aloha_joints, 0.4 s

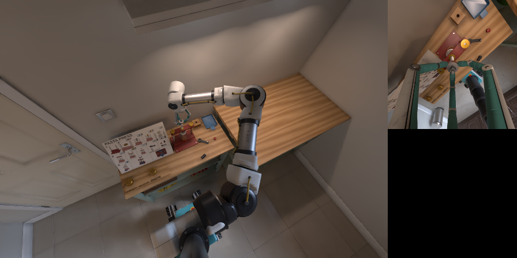R joints 114 41 -119 105 105 -74 -133, 578 -204 321, -1 0 -100, -98 -18 1, 26, tips 0 -19 199, 18 11 200, -15 9 199. Torso joints 463. Camera 39 -37 1211, 44 -21 -87, -44 -90 0
[1.998, 0.718, -2.076, 1.835, 1.828, -1.299, -2.327, 0.15, 0.000, -0.019, 0.199, 0.018, 0.011, 0.200, -0.015, 0.009, 0.199, 0.463]

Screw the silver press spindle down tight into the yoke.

[1.985, 0.718, -2.078, 1.836, 1.817, -1.289, -2.325, 0.06, 0.000, 0.001, 0.192, -0.005, -0.006, 0.190, 0.005, -0.005, 0.189, 0.463]
